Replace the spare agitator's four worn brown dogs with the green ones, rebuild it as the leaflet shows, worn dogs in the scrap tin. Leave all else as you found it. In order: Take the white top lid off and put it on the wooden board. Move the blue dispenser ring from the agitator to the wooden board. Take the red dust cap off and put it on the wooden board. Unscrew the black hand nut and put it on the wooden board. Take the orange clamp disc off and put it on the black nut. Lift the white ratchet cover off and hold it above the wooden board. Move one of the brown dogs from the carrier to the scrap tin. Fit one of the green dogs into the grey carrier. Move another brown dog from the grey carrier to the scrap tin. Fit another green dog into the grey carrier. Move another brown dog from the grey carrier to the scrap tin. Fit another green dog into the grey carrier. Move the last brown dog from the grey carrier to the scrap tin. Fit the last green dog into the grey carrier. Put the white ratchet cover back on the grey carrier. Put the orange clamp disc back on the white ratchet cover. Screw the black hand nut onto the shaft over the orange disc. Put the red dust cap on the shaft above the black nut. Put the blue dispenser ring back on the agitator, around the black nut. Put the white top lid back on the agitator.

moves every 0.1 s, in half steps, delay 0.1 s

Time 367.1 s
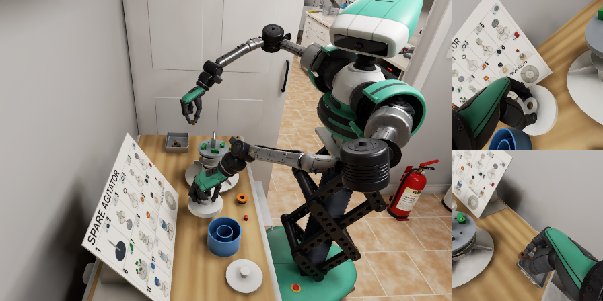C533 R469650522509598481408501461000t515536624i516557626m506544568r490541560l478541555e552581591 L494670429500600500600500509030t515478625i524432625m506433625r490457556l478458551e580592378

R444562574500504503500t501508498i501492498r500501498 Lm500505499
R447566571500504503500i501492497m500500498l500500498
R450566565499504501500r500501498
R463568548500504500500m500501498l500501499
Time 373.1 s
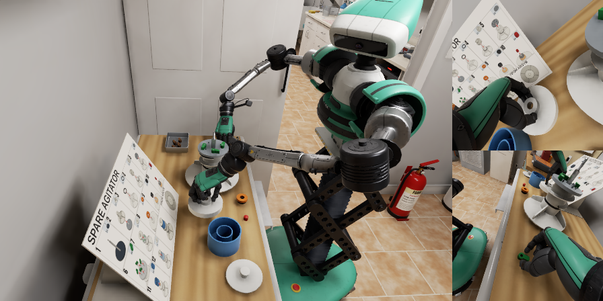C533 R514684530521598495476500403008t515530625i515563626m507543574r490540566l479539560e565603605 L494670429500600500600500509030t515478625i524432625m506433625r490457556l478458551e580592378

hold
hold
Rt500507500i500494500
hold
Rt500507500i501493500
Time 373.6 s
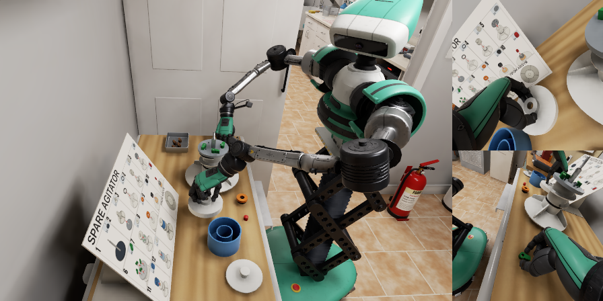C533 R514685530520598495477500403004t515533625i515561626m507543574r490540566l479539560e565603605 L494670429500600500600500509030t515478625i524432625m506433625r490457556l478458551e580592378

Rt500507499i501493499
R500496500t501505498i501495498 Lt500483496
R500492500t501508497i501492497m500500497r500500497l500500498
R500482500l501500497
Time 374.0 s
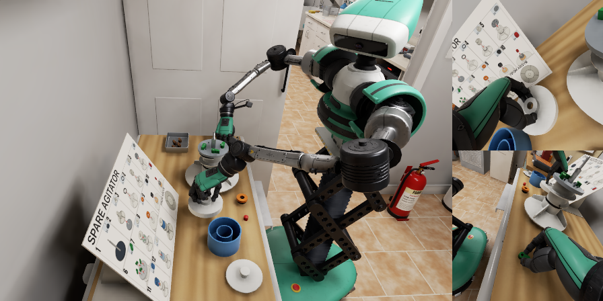C533 R514684530520598495477500403000t515536625i516558626m507543574r490540566l479539560e565602605 L494670429500600500600500509030t515478625i524432625m506433625r490457556l478458551e580592378

R500472500t501509498i502491498m500500497e502484504
R500462500m500500497r500500497l501501497
R500460500m500500497
R500470500t501509497i501491497m500500497r500500497l500500498
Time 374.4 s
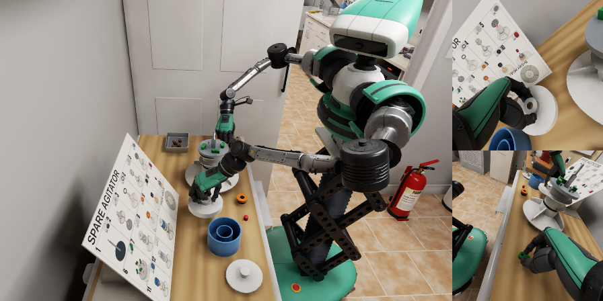C533 R514678530520598495476500403000t515537625i517557626m507544570r491540562l479539556e566599606 L494670429500600500600500509030t514477625i524432625m506432625r490457556l478458551e580592378

Rm500500497r499500497l500500498
Rm500500497l500500498
hold
Ri501491497m500501498r500501499l500501499
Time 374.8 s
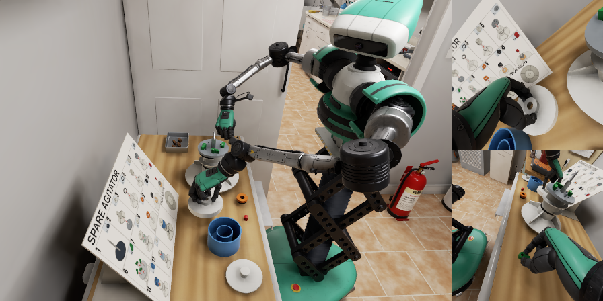C533 R514676530520598495476500403000t515537625i516557626m507544566r490540559l479540553e566599606 L494670429500600500600500509030t514477625i524432625m506432625r490457556l478458551e580592378

R500488494
R495468485500498500500
R489442471m500500499r500501499l500501499 Lt502483496m500506498
R484422458500498500500
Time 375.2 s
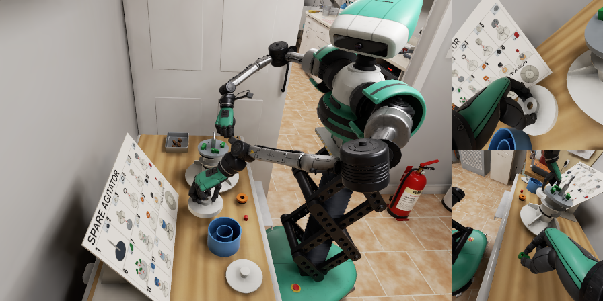C533 R513670527520598495477500403000t515536625i516557626m507545565r490541558l478541553e565597606 L494670429500600500600500509030t514477625i524432625m506432625r490457556l478458551e580592378

R483408451500498500500e475466480
R483404448e472462477
R481404450500498500500e471466473
R483410448e469472468
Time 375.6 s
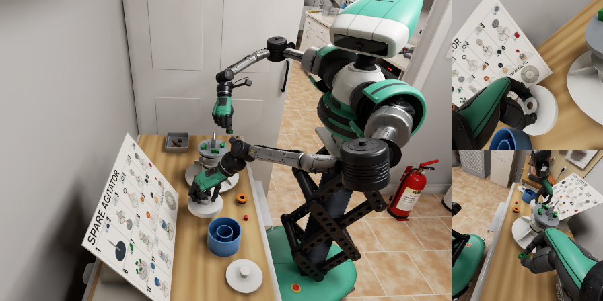C533 R510652517520598496479500402000t515536625i516557626m507545564r490542557l478541552e560591601 L494670429500600500600500509030t515477625i524432625m506433625r490457556l478458551e580592378

R477414443500496500500e465466459
R471432434
R464452428
R458476425500498500500
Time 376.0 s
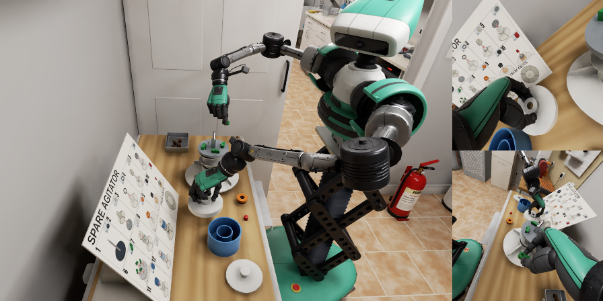C533 R504637504521598496480500402000t515536625i516557626m507545564r490542557l478541552e552585591 L494670429500600500600500509030t515477625i524432625m506433625r490457556l478458551e580591378

R455492425
R455502425499498501500
R460508435499498501500e467504430
R469518449499498501500e474506440
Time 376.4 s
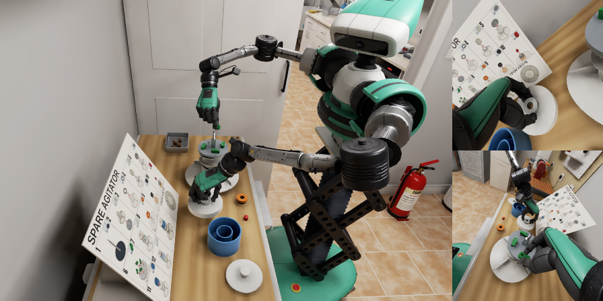C533 R495637490521598496482500402000t515536625i516557626m507545564r490542557l478541552e543586576 L494670429500600500600500509030t515477625i524432625m506433625r490457556l478458551e580592378

R481526468499498501500
R490526485499498501500
R497528497
R500514500
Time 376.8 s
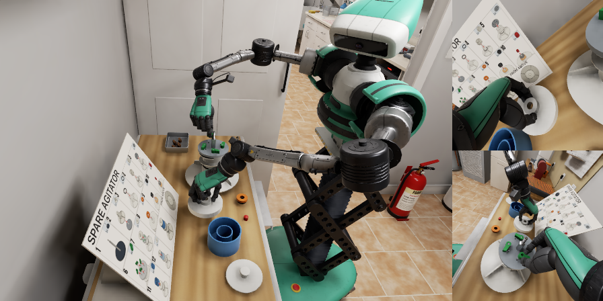C533 R492642485521598496484500401000t515536625i516557626m507545564r490542557l478541552e541589570 L494670429500600500600500509030t515477625i524432625m506433625r490457556l478458551e580592378

hold
hold
R501502501
R503504503500498500500 Lt503482496
R504508501
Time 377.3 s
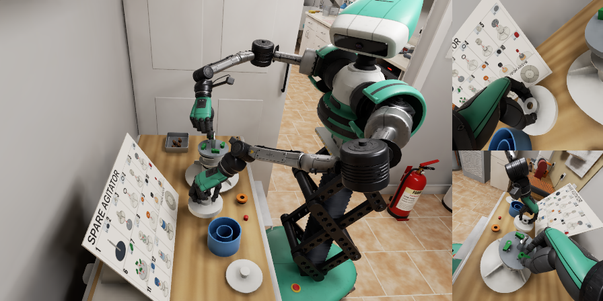C533 R492643485521598496483500401000t515536625i516557626m507545564r490542557l478541552e541589571 L494670429500600500600500509030t515477625i524432625m506433625r490457556l478458551e580592378

R503508500
R500508500
R500508500
hold
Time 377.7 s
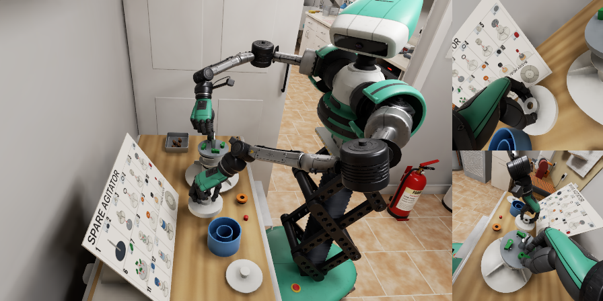C533 R492645486521598496484500401000t515536625i516557626m507545564r490542557l478541552e541590571 L494670429500600500600500509030t516478625i524432625m506433625r490457556l478458551e580592378

hold
hold
R500506500
R500514500t502509497r500501500
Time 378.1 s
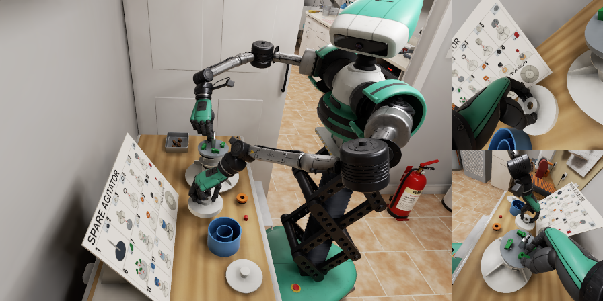C533 R492646485521598496484500401000t515536625i516557626m507545564r490542557l478541552e541591571 L494670429500600500600500509030t516478625i524432625m506433625r490457556l478458551e580592378

hold
hold
Lt501482496
hold
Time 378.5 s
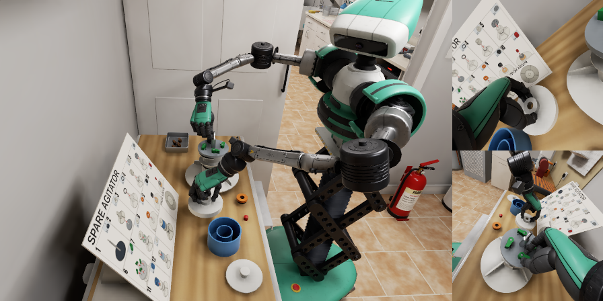C533 R492647485521598496484500401000t515536625i516557626m507545564r490542557l478541552e541591571 L494670429500600500600500509030t516478625i524432625m506433625r490457556l478458551e580592378

hold
Rt501505499i501496499
Rt500501500i500499500
Rt500499500i500501500
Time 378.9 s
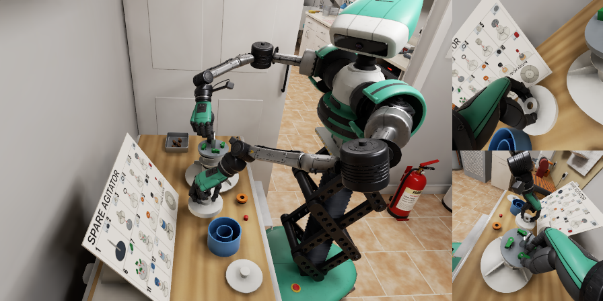C533 R492647485521598496484500401000t515536625i516557626m507545564r490543557l478541552e541591571 L494670429500600500600500509030t515478625i524432625m506433625r490457556l478458551e580592378

Rt500498500i499502500
Rt500498500
Rt500497500i499503500
Rt500495499i499505499m500500502r500498503l500499502
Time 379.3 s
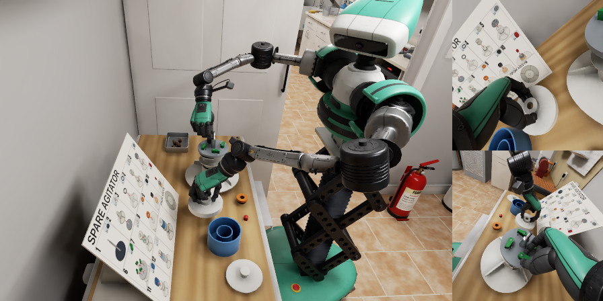C533 R492647485521598496484500401004t515533625i516559626m507545564r490543557l478541552e541591571 L494670429500600500600500509030t515478625i524432625m506433625r490457556l478458551e580592378

Rt500497499m500501504r500498504l501497503
Rm500500505r500498504l501498504
Ri500501500m500500504r500498503l500500502
Rr500499503l500500502
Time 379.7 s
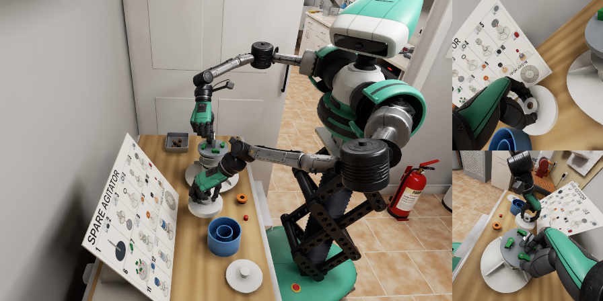C533 R492647485521598496484500401009t515530624i515564625m507545569r490540562l479539556e541591571 L494670429500600500600500509030t515478625i524432625m506433625r490457556l478458551e580592378

Rm499500502l500500502
Rm499500502r500500502
R500498500r500500502l500500502
Rm500500502
Rm500500502r500501501l500500502 Lt500482496
Rr500501501
R501496501 L501494501
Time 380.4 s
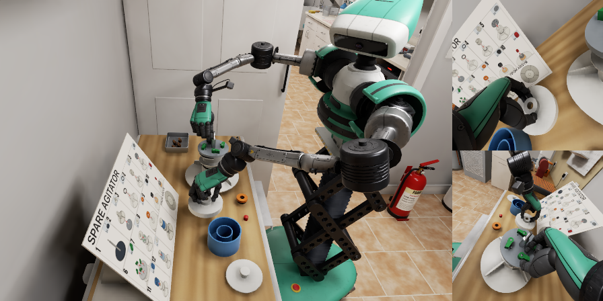C533 R492647485521598496484500401009t515530624i515564625m506544573r490540565l478539559e541591570 L494670429500600500600500509030t515478625i524432625m506433625r490457556l478458551e580592378

R503474503m500499501 L502472504
R505454513 L500444508
R514456543e517476543 L500414514
R525478581500496500500e531486573 L502394518e507462501
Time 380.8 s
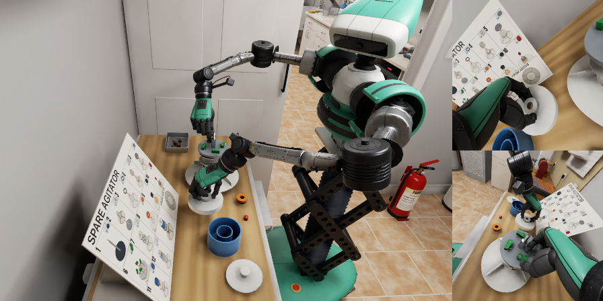C533 R493642487521598496484500401008t515530624i515563625m506543574r490540566l478539560e542588574 L494663430500600500600500509030t514478625i524432625m506433625r490457556l478458551e581589377

R533494608e543496589 L502384521e503454500
R535500615500494500500e548498586 L501382523
R535516615 L504386528499500499500
R532532609501494499500 L504392537
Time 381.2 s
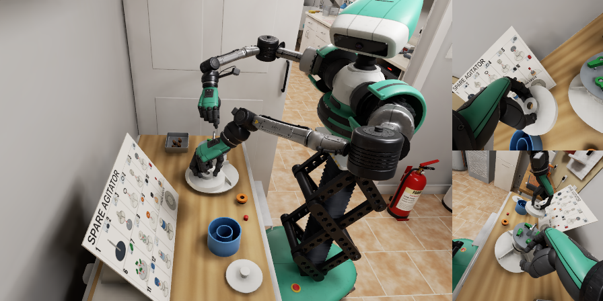C533 R500641510520598497487499401008t515530624i515563625m506543574r490540566l478539560e552588592 L495637435499600500600501509030t514478625i524432625m506433625r490457556l478458551e582580378

R527556600 L505412559
R523568587500494497500 L504432583
R515566569 L504460605t503482496
R510550551500496500500 L504482613e444470563
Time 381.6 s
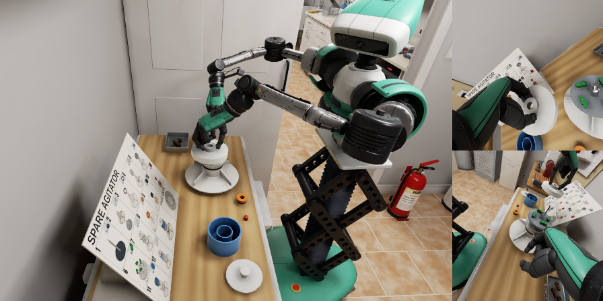C533 R505651527521598498490500400008t515530624i515563625m506543574r490540566l478539560e560594602 L496624447500600499600500509030t514478625i524432625m506433625r490457556l478458551e575574385

R505528527e510504510 L507496616
L508498612
R501498499500498500500 L508502597
R501500499 L505514573
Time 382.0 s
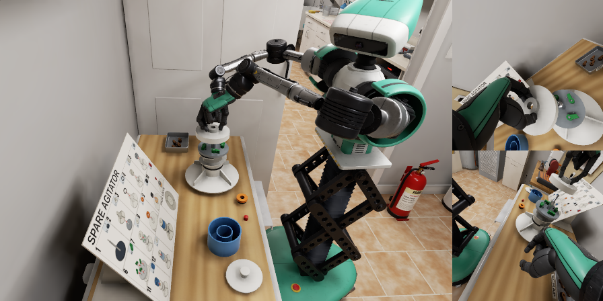C533 R505656532520598498491500400008t515530624i515563625m506543574r490540566l478539560e562594603 L497623470500600499600500509030t515478625i524432625m506433625r490457556l478458551e564570399

L503524544
L501534517
L501540501
L501540499
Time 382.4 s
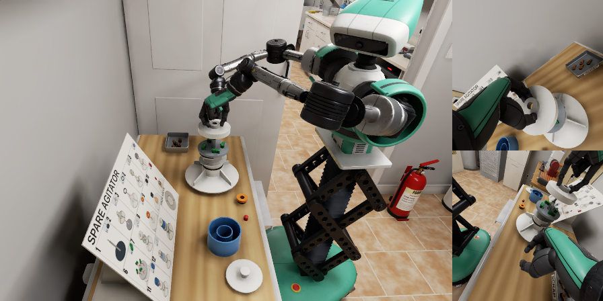C533 R505657532521598498492500400008t515530624i515563625m506543574r490540566l478539560e561594603 L497628477500600499600500509030t515478625i524432625m506433625r490457556l478458551e561572403

L501540499
L500538500e495510506
L500524500
L500508500
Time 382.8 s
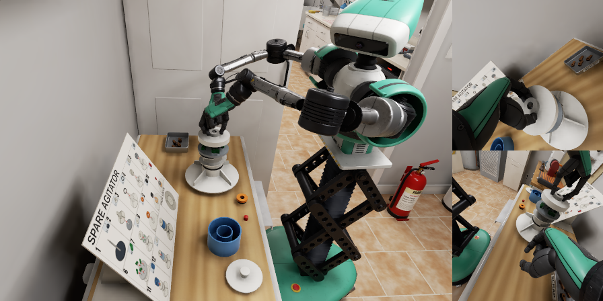C533 R506657531521598498492500400008t515530624i515563625m506543574r490540566l478539560e561595603 L497637477500600499600500509030t515478625i524432625m506433625r490457556l478458551e560574404

hold
hold
hold
hold
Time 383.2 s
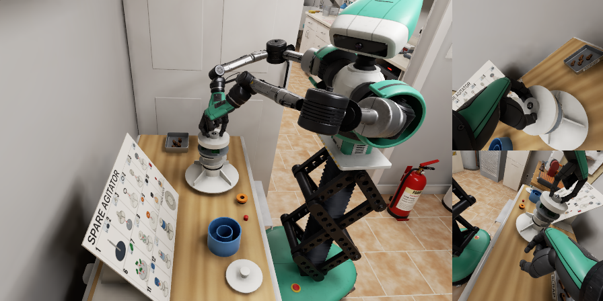C533 R506656531521598498492500400008t515530624i515563625m506543574r490540566l478539560e561595603 L498637477500600499600500509030t515478625i524432625m506433625r490457556l478458551e560574403

L500500500497500500500
hold
L500502500
L500504500
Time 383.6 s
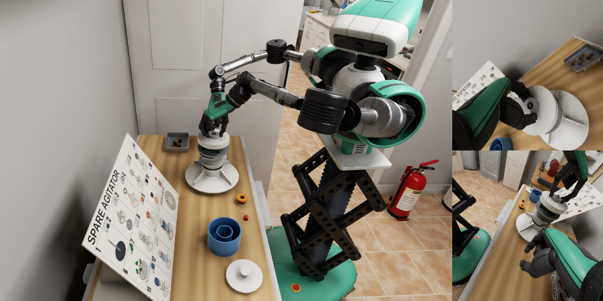C533 R505656532521598498492500400008t515530624i515563625m506543574r490540566l478539560e561595603 L497637477500600498600500509030t515478625i524432625m506433625r490457556l478458551e560574404

L500506500
L500508500
L500508500
L500508500
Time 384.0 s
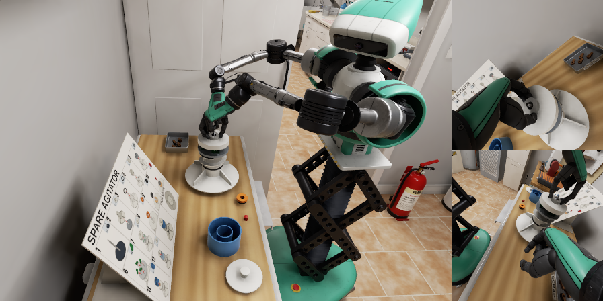C533 R505656531521598498492500400008t515530624i515563625m506543574r490540566l478539560e561595603 L497639477500600498600500509030t515478625i524432625m506433625r490457556l478458551e559575404

hold
L501502499
hold
hold
hold
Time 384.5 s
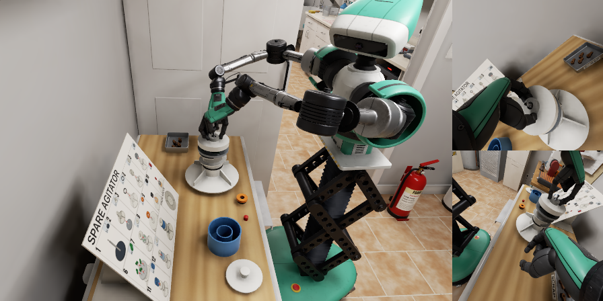C533 R506656532521598498492500400008t515530624i515563625m506543574r490540566l478539560e561595603 L497640477500600498600500509030t515478625i524432625m506433625r490457556l478458551e559575404

L500510500
L500520500
L500524500
L500518500
hold
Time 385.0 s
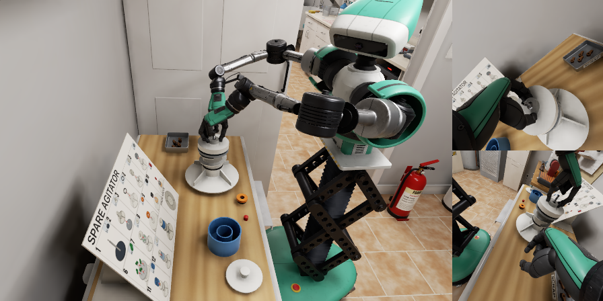C533 R505656532521598498492500400008t515530624i515563625m506543574r490540566l478539560e561595603 L497644477500600498600500509030t515478625i524432625m506433625r490457556l478458551e559577404

Lt501482496
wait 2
Lt500491499i499506499m500503499
Lt501500500i500500501m500501500
Lt500501500i500499500m500499500
Lt500501500i500498500m500498500
Lt500502500i500498499m500497500
Lt500503500i500497500m500497500
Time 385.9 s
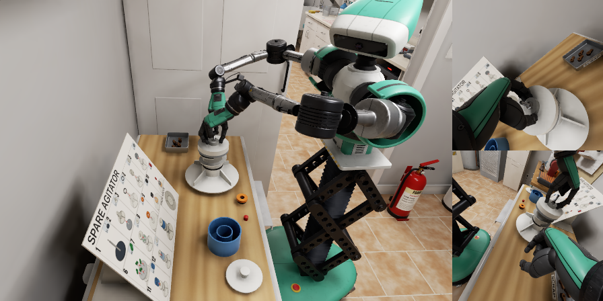C533 R506656532521598498492500400008t515530624i515563625m506543574r490540566l478539560e561595603 L497644477500600498600500509035t515480625i524430626m506430625r490457556l478458551e559578404

Lt500508500i500492500m500491500r500502504l501502502
Lt500512499i500490500m500489500r500501504l500501503
Lt500511499r500502507l501502505
Lt500506499l500501503
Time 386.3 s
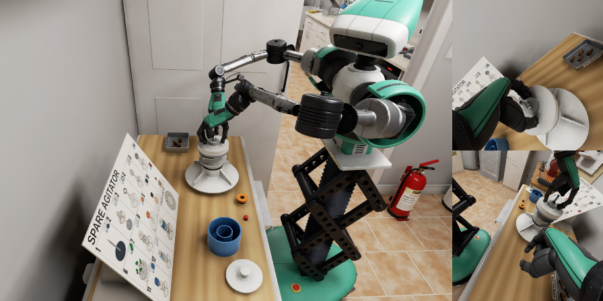C533 R506656532521598498492500400008t515530624i515563625m506543574r490540566l478539560e561595603 L497644477500600498600500509055t515490624i524420626m506420626r490459560l478459554e559578404

Lt500499500r500500504l501502504
Lt500496501r500500502
L500498500r500500502l501501503
Lt500498500
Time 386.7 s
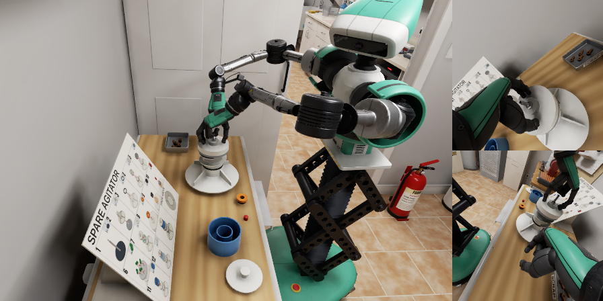C533 R506656532521598498492500400008t515530624i515563625m506543574r490540566l478539560e561595603 L497644477500600498600500509055t515489625i524419626m506419626r490459564l479461558e559578404

L500496500r500500502
L500496500
L500478500
L500452500
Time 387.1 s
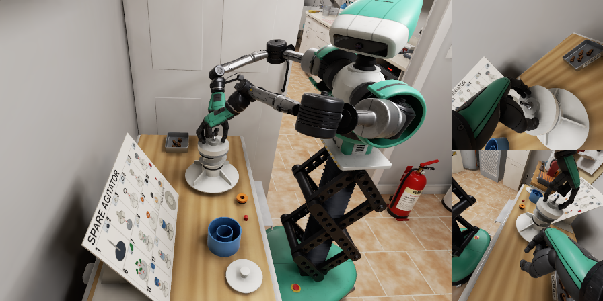C533 R505656532521598498492500400008t515530624i515563625m506543574r490540566l478539560e561595603 L497642477500600498600500509054t515488624i524419626m506419626r490459566l479461559e559577404

L508430494e515466490
L519424482e525460479
L538438462
L560468436501500499500
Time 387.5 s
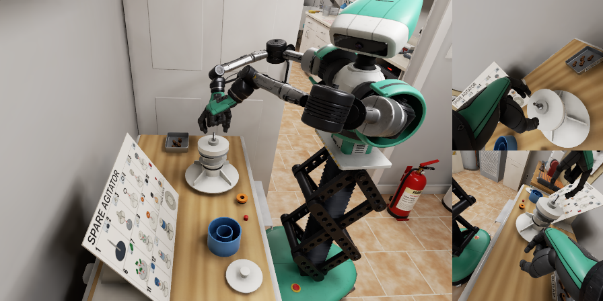C533 R506657532521598498492500400008t515530624i515563625m506543574r490540566l478539560e561595603 L501629474499600498600501509054t515488624i524419626m506418626r490459566l479461559e563571400

L575496417
L580514411
L576536418
L566562430e569532435
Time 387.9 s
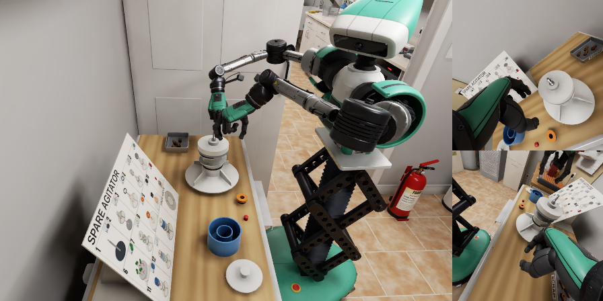C533 R506656531521598498492500400008t515530624i515563625m506543574r490540566l478539560e561595603 L516630457499600499600501509054t515488624i524419626m506418626r490459566l479461559e578574383

L551590446
L534606463
L522616477
L515620481500500500500e500546494
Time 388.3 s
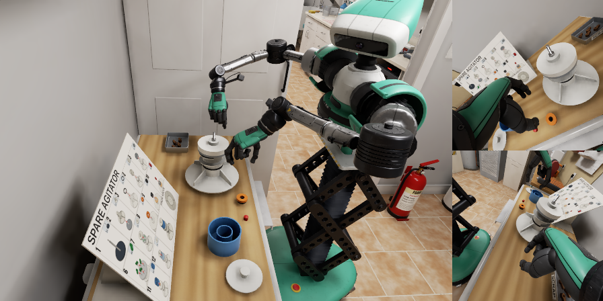C533 R506656532521598498492500400008t515530624i515563625m506543574r490540566l478539560e561595603 L524650449500600499600500509054t515488624i524419626m506418626r490459566l479461559e585583376

L511612485e494542500
L510598490e490538505
L507580496e487528505
L504568498
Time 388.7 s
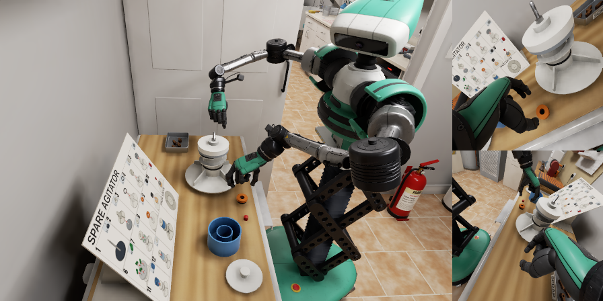C533 R506656531521598498492500400008t515530624i515563625m506543574r490540566l478539560e561594603 L526671447500600499600500509054t515488624i524419626m506418626r490459566l479461559e583591376

L500546500
hold
hold
hold
